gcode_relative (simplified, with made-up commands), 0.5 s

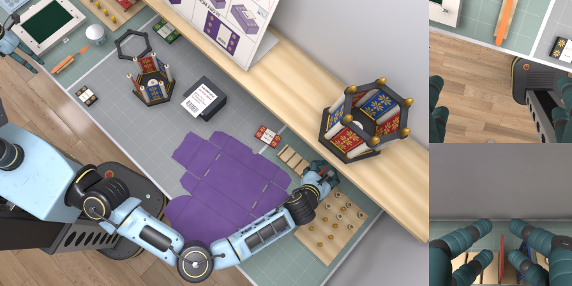R 462 -739 149, 78 -22 -59, -27 -96 0, 16, tips 19 -16 131, 19 16 131, -19 16 131, -19 -16 131. L 326 321 190, 0 0 -100, 0 -100 0, 112, tips 19 66 131, 19 -66 131, -19 -66 131, -19 66 131. Base. Camera 121 -524 1154, 25 13 -96, 47 -88 0

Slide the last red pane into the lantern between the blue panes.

T1 G91 G1 X1.7 Y1.9 Z-10.8 A0.0 B0.0 C0.0 S15.9
